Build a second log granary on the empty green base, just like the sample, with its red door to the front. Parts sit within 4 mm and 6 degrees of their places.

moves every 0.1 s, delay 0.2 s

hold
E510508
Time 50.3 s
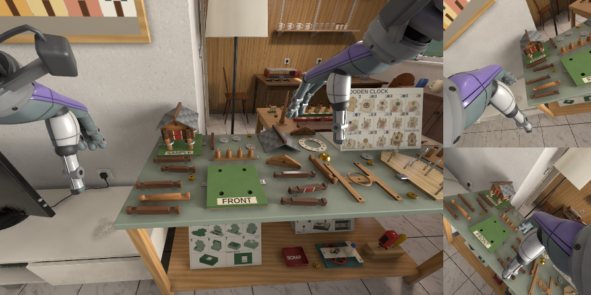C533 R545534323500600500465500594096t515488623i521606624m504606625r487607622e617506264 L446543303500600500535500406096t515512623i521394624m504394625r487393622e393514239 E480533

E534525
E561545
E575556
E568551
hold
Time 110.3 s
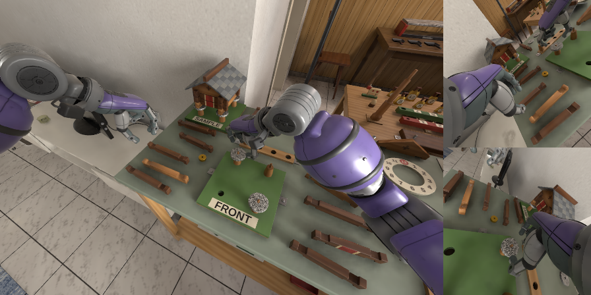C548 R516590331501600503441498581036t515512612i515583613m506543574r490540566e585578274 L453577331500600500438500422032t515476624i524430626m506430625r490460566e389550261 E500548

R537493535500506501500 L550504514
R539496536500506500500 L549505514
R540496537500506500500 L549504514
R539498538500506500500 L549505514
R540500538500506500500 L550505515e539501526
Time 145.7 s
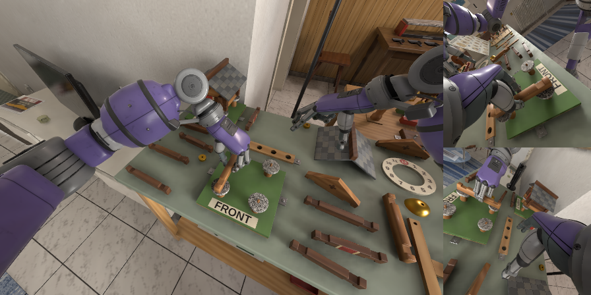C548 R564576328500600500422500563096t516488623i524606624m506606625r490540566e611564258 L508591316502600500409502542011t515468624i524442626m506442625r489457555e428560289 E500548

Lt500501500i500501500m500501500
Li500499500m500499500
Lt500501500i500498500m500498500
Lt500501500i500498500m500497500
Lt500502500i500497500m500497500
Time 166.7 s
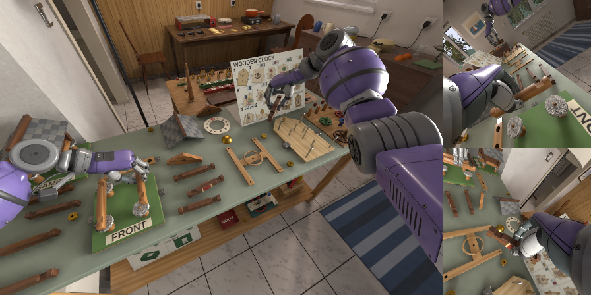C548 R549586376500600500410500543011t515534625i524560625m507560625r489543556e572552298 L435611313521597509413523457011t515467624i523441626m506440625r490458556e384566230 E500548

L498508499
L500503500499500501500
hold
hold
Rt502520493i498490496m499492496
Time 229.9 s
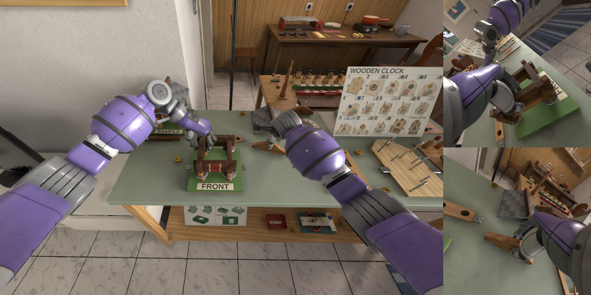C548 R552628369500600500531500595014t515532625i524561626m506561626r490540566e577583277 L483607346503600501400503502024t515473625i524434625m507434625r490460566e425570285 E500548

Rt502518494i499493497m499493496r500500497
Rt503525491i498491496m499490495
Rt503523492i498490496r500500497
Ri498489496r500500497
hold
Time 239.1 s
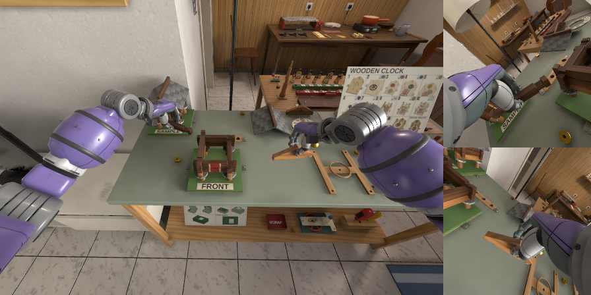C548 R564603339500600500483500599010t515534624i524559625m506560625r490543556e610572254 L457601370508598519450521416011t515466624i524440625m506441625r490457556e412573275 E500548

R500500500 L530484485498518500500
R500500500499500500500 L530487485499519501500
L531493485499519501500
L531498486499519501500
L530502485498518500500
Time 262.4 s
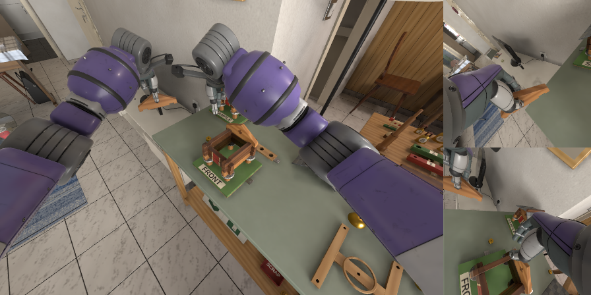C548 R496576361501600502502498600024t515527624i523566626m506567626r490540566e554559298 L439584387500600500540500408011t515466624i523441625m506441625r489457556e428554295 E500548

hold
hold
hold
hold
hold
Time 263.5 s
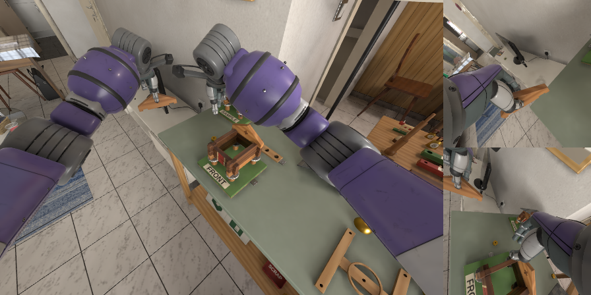C548 R499577361501600502501498600025t515527624i523567626m506567626r490540566e559559298 L439584387500600500540500408011t515466624i523441625m506441625r489457556e428554295 E500548

R551512494499490500500
R553513493500490500500
R554513493500490500500
R553512494499490500500
R553513494499490500500e543498472
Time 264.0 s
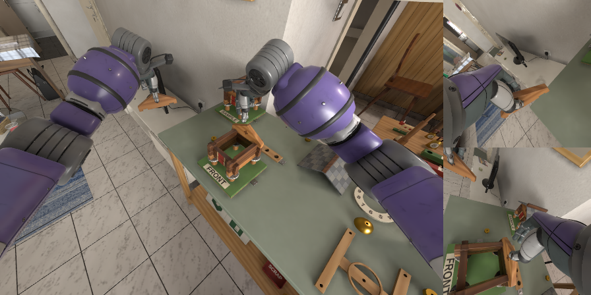C548 R521582358501600502486498599027t515526624i523567626m506568626r490540566e579564290 L439584387500600500540500408011t515466624i523441625m506441625r489457556e428554294 E500548

R553513494499490500500 Lt501480493
R553513494499490501500
R552513494499490501500
R553513494500490500500
R553512494500490500500
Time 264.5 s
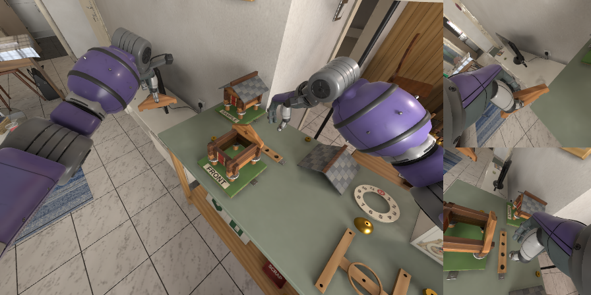C548 R549589355500600501467499595027t515525624i523567626m506568626r490540566e600564275 L439584387500600500540500408011t515467624i523441625m506442625r489457556e428554295 E500548

R553512494500490500500
R554513494500490500500
R554513493499490500500
R554513493499489500500
R552513494500489500500
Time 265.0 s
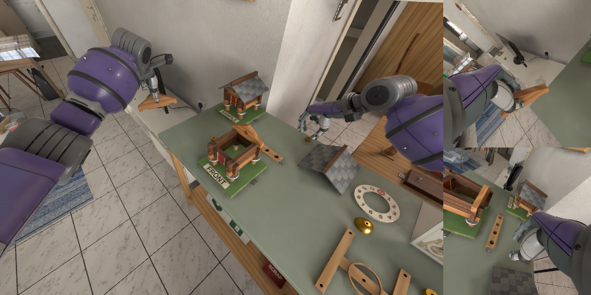C548 R580597352500600501449499586027t515525624i523567626m506568626r490540566e614559260 L439584387500600500540500408011t515467624i523441625m506442625r489457556e428554294 E500548

R552514494500490499500
R544516495500491499500
R534517496500493500500
R521517497
R508513499499499499500
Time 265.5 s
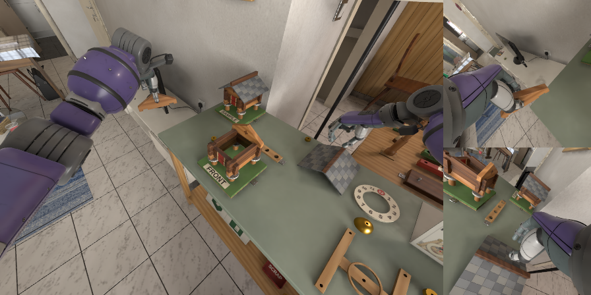C548 R606604349499600500434499575027t515525624i523567626m506568626r490540566e614559260 L439584387500600500540500408011t515467624i523441625m506442625r489457556e428554295 E500548

R501508500
hold
hold
hold
R501507500
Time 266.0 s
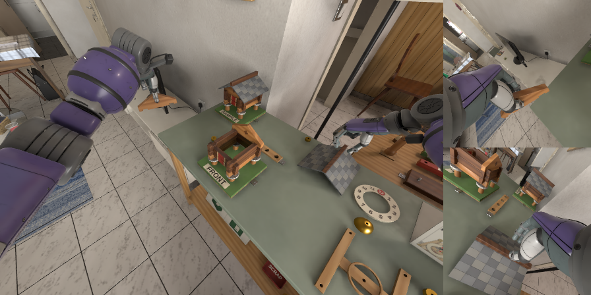C548 R609609348500600500433500574027t515525624i523567626m506568626r490540566e613560261 L439584387500600500540500408011t515467624i523441625m506442625r489457556e428554294 E500548

R501514499
R500519499
R500520500501500500500
R500520500
R500517500t500503500i500497500m500496500
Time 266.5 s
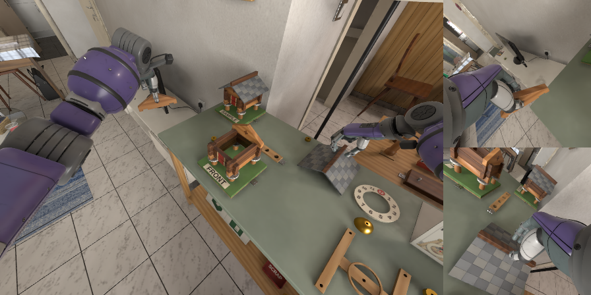C548 R610616348500600500433500574027t515525624i523567626m506568626r490540566e612563261 L439584387500600500540500408011t515467624i523441625m506442625r489457556e428554295 E500548

R501513500t500505500i500494500m500494500
R500510500t500505500m500494500
R500506500t500505500i500494500m500494500
Rt500504500i500494500m500494500
R500500500t500504500i500494500m500494500
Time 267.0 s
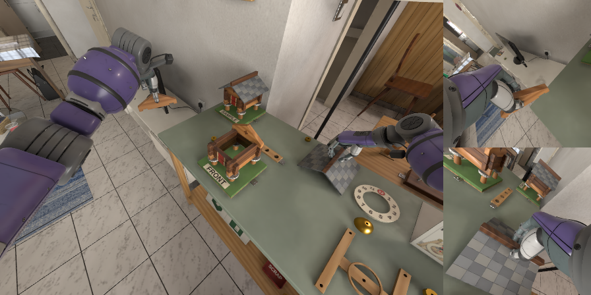C548 R610623348500600500433500574015t515531624i523561626m506561626r490540566e610565262 L439584387500600500540500408011t515467624i523441625m506442625r489457556e428554294 E500548

Rt500501500i500498499m500498499
Rt501510497i499495498m500495497r500500499
Rt502519493i498492496m499492495r500500497
Rt503525490i498488495m499488494
Rt503523491r500500497
Rr500500497
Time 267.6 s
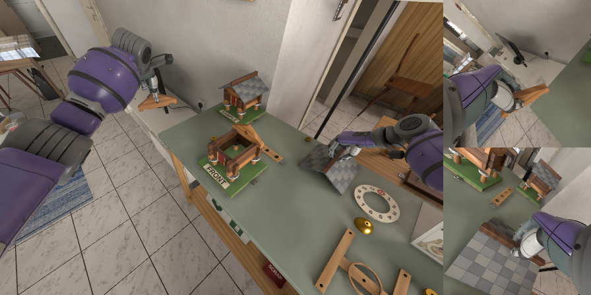C548 R610623348500600500433500574009t515534624i523558625m506558625r490540564e610565262 L439584387500600500540500408011t515467624i523441625m506442625r489457556e428554294 E500548

Rr500500497
Rt502523491r500500497
R500499500
R500496500r500501497
R500490500
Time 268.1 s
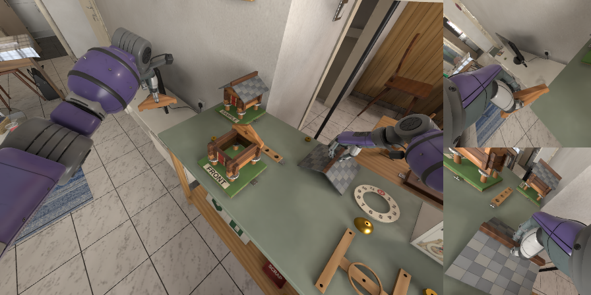C548 R610623348500600500433500574008t515534624i524557625m506558625r490540560e610565262 L439584387500600500540500408011t515467624i523441625m506442625r489457556e428554294 E500548

R500478500e508489497
R500469500r500501499
R500468500
R499475500
R500486500r500501499
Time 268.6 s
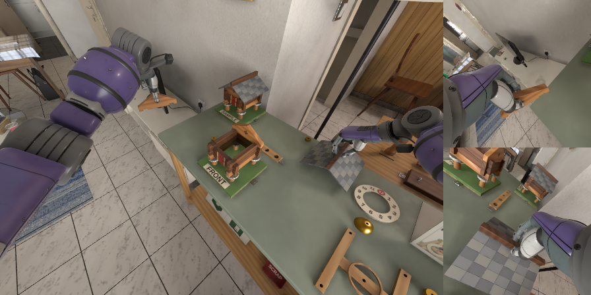C548 R610613348500600500433500574008t515534624i524557625m506558625r490542557e613560261 L439583387500600500540500408011t515467624i523441625m506442625r489457556e428554294 E500548

R500495500
hold
hold
L506500495500503500500
L512501490500507500500
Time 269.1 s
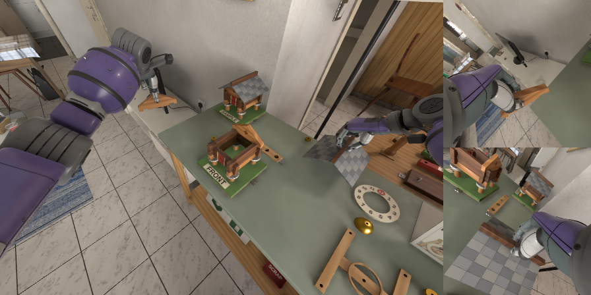C548 R610608348500600500433500574008t515534624i524557625m506558625r490543556e614559260 L439584387500600500540500408011t515467624i523441625m506442625r489457556e428554294 E500548

L520501484500513500500
L528502479500517500500
L532502476500519500500
L533502475500520500500
L532502475499519499500
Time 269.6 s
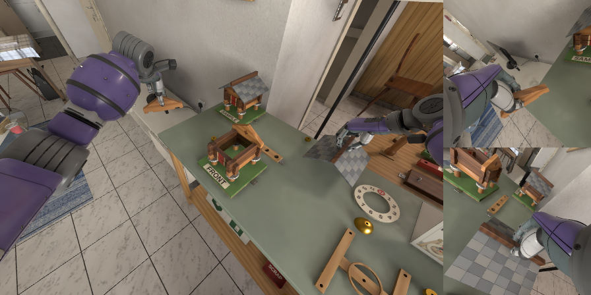C548 R610608348500600500433500574008t515534624i524557625m506558625r490543556e614559260 L449584380499600501521501402011t515467624i523441625m506442625r489457556e424561290 E500548

L532503475499519499500
L533502475499520500500
L534502475500520500500
L533502475500520499500
L532502476499519499500e499504497
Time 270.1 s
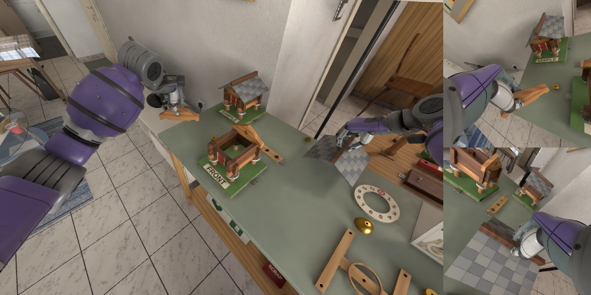C548 R610608348500600500433500574008t515534624i524557625m506558625r490543556e614559260 L465585368499600501488501401011t515467624i523441625m506442625r489457556e422566287 E500548

L532502475499519500500
L533502475500520500500
L534502475500520499500
L533502476500520499500
L532502475499520500500
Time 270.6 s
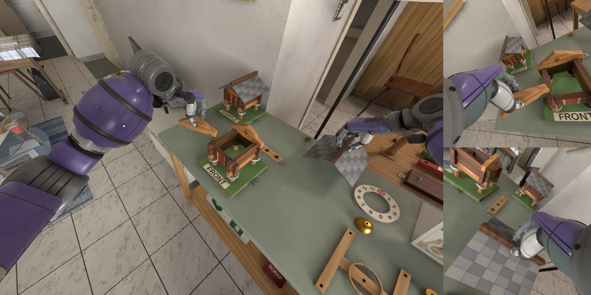C548 R610608348500600500433500574008t515534624i524557625m506558625r490543556e614559260 L484587354500600501451501413011t515467624i523441625m506442625r489457556e423569285 E500548

L531503476499519500500
L528506479500516500500
L522511484500513500500
L513512490500508499500
L505511496
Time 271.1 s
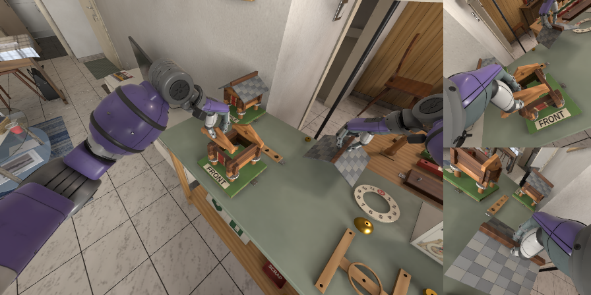C548 R610608348500600500433500574008t515534624i524557625m506558625r490543556e614559260 L500589342500600501425501434011t515467624i523441625m506442625r489457556e428572285 E500548

L500507499
L499503500499500500500
hold
Rt503524491
hold
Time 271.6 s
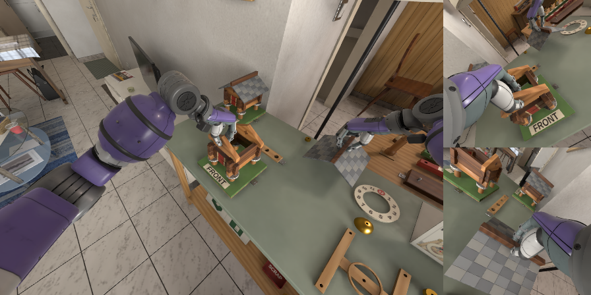C548 R610608348500600500433500574008t515534624i524557625m506558625r490543556e614559260 L502593340501600501422501437011t515467624i523441625m506442625r489457556e428574284 E500548

hold
L500502500500499500500
L501504500500498501500
L501505500
L500506500500498500500
L500507500500499500500
L500507500
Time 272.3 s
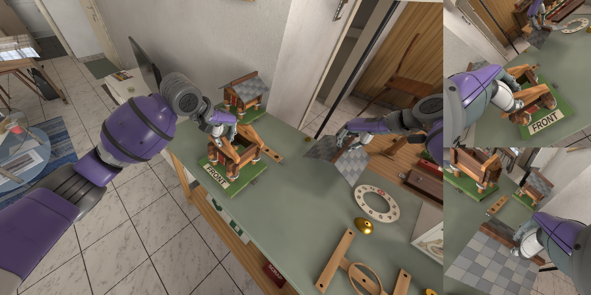C548 R610608348500600500433500574008t515534624i524557625m506558625r490543556e614559260 L502594340500600500423500436011t515467624i523441625m506442625r489457556e428574284 E500548

L500507500
L500508500
hold
hold
hold
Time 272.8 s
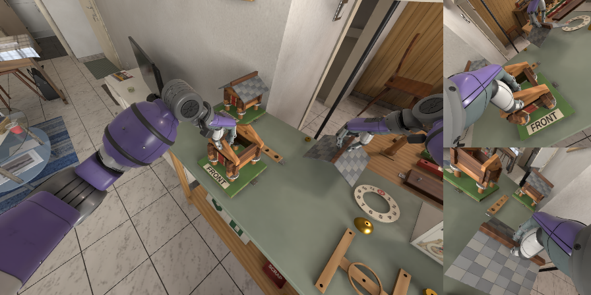C548 R610608348500600500433500574008t515534624i524557625m506558625r490543556e614559261 L503597340500600500424501435011t515467624i523441625m506442625r489457556e428576283 E500548

L499503500
hold
hold
L499500500
L499498500
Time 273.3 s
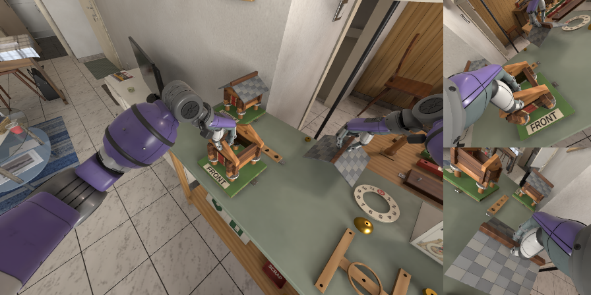C548 R610608348500600500433500574008t515534624i524557625m506558625r490543556e614559261 L503598340500600501424500435011t515467624i523441625m506442624r489457556e428576283 E500548

L500493500
L500489500
L500490500
L500493500
hold
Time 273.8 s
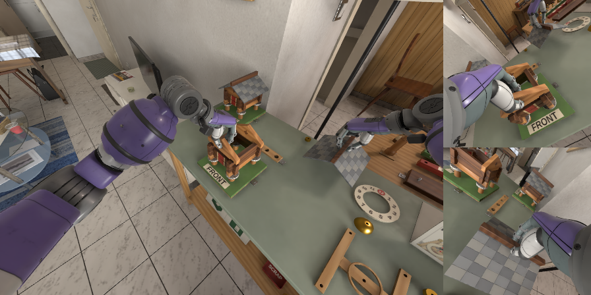C548 R610608348500600500433500574008t515534624i524557625m506558625r490543556e614559260 L502595340500600500424500435011t515467624i523441625m506442624r489457556e428574284 E500548

hold
hold
L500501501498499501500
L501503501496499502500
L501504501
L501505500
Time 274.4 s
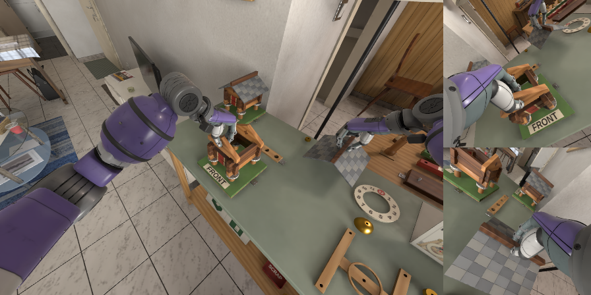C548 R610608348500600500433500574008t515534624i524557625m506558625r490543556e614559260 L502594340499600498424498435011t515467624i523441625m506442624r489457556e430573285 E500548

L500506500
L500507500
L500507500
L500507500
hold
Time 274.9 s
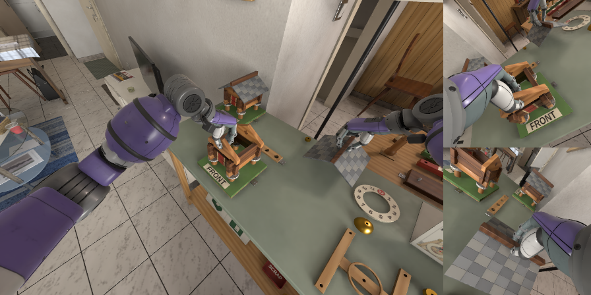C548 R610608348500600500433500574008t515534624i524557625m506558625r490543556e614559260 L503597340498600497424497435011t515467624i523441625m506442624r489457556e430575284 E500548

hold
hold
Lt501489497i499504498m500506497
Lt501500500i500501500m500501500
Lt500501500i500499500m500499500
Lt500501500i500498500m500498500
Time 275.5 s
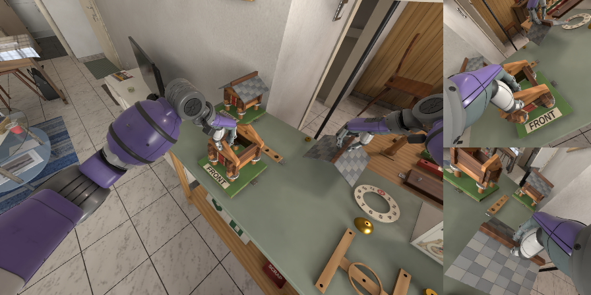C548 R610608348500600500433500574008t515534624i524557625m506558625r490543556e614559260 L503598340498600497424497435012t515468624i523441625m506442624r489457556e430575284 E500548

Lt500501500i500497500m500498500
Lt500502500i500497500m500497500
Lt500504499i500496500m500495500r500501504
Lt500503499i500496500m500495500r501502506
Lt500501500r501503507
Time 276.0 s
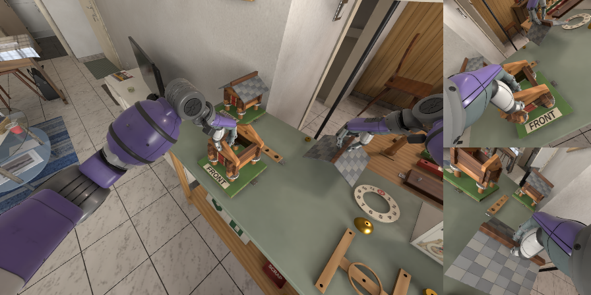C548 R610608348500600500433500574008t515534624i524557625m506558625r490543556e614559260 L503598340498600497424497435018t515471625i523438625m506438625r489457556e430575284 E500548

Lr500501505
R500495500 L500492500r500500504
R500486500 L500478500
R500473500t504524490i497488496m499489495 L498471500
R500460500 L495477500
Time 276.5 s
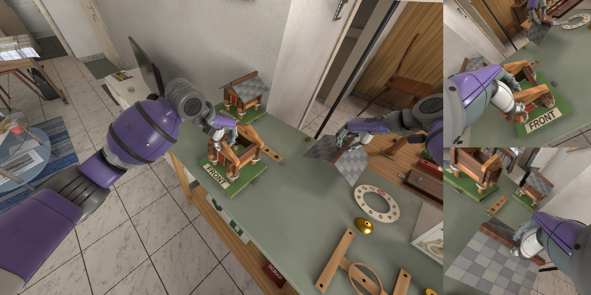C548 R610607348500600500433500574008t515534624i524557625m506558625r490543556e614558260 L503596340498600497424496435024t515473624i523434625m506434625r490460565e430573285 E500548

R500453499 L484485499
R500449500 L468488498
R496453500 L455490498
R489457500 L446493497501500500500
R476467500 L443496497
